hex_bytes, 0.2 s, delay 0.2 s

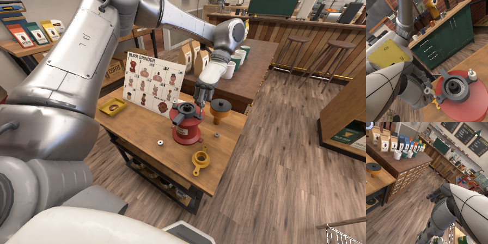R 499 102 76, 0 100 0, 42 0 91, 104, tips 9 -10 133, 25 112 135, 7 113 135, -11 113 131. L 73 310 414, -2 100 -2, 54 3 84, 10, tips 16 -37 133, 26 -64 135, 7 -63 135, -11 -47 60. Base. Head 25 45. Camera 545, 0 71 70, 100 0 0

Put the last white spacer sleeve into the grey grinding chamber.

8008008008008008000008008008008008008008008008008008008008027FF8627F57EB7FEFFF800800800800800800800800800800800800800800800800800
